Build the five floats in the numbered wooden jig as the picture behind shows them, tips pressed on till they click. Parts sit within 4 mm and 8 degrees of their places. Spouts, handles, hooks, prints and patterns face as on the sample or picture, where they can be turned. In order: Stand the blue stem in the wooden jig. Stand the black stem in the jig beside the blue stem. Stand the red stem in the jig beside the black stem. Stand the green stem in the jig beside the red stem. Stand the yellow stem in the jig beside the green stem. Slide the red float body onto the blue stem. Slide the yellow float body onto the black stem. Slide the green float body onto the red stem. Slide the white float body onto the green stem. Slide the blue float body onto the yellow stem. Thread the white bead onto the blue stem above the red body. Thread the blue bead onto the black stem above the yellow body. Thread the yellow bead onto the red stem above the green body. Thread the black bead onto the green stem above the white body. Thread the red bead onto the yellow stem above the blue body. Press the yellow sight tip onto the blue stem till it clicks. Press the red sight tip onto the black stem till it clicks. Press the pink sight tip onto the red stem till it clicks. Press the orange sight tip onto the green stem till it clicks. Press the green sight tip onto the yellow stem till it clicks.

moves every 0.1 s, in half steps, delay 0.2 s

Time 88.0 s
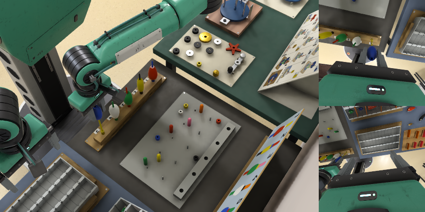C558 R432686328499600500439500421110e345656309 L454725383500600500439500420028e525666442

L499564504
L499562502e499528498
L499550502e497524497
L499534502500500500516
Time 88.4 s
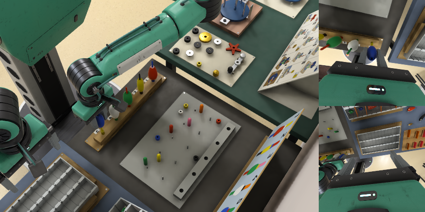C558 R432686328499600500439500421110e345656309 L454737383500600500439500420028e525673442

L499516504
L499508504
hold
hold
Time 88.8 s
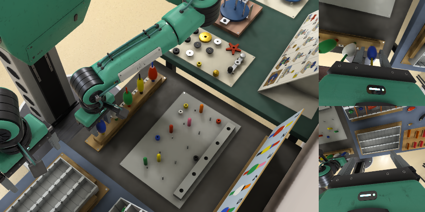C558 R432686328499600500439500421110e345656309 L454744383500600501440500420044e525677441

hold
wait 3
L499480502
L499460502
L501434502
